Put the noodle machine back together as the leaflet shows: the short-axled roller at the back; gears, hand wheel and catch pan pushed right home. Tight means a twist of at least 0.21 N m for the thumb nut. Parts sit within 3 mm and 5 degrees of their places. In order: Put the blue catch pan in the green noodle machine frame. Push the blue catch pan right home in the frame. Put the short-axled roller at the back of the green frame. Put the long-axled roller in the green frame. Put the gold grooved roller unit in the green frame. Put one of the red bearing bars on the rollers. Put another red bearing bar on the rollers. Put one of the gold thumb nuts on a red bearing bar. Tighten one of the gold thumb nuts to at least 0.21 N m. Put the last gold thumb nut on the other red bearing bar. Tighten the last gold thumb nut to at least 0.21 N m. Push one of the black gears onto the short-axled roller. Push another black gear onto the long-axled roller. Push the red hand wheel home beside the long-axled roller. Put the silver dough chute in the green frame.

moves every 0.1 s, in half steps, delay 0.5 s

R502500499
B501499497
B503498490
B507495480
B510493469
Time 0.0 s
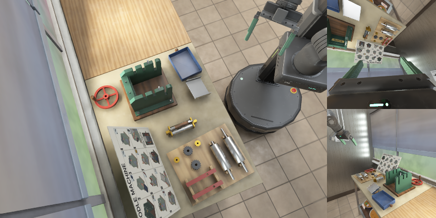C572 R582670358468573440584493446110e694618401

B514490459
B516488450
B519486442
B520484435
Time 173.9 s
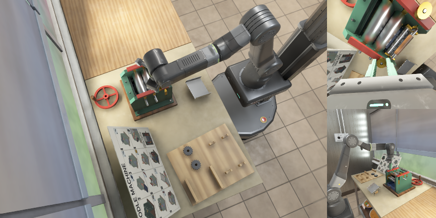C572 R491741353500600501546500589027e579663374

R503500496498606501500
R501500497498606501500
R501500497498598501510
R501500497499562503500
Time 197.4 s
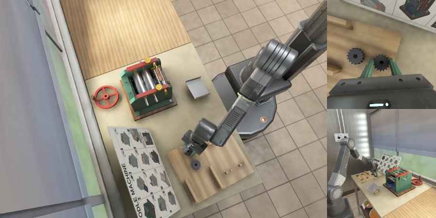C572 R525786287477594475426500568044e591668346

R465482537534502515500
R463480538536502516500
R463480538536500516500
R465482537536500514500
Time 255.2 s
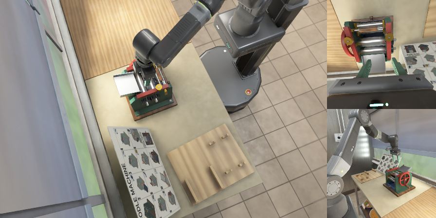C572 R478721357485599494537500407060e558625406

R513494509
R504498505
hold
hold
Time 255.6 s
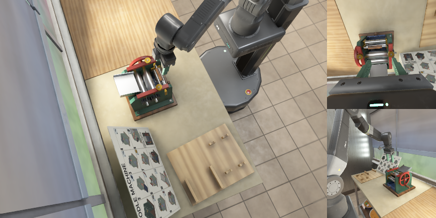C572 R495716366485599494537500407060e572615417

hold
hold
hold
hold
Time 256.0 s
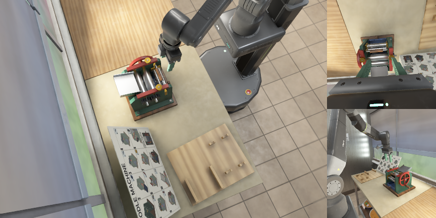C572 R500714369485599495536500407060e575613420

hold
hold
hold
hold
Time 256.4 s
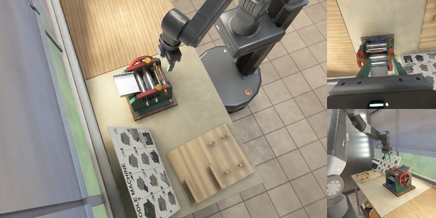C572 R500714369486599495536500407060e575613420

hold
hold
hold
hold
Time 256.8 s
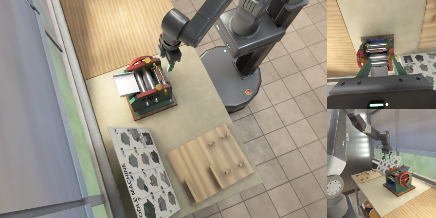C572 R500714369486599495536500407060e575613420

done
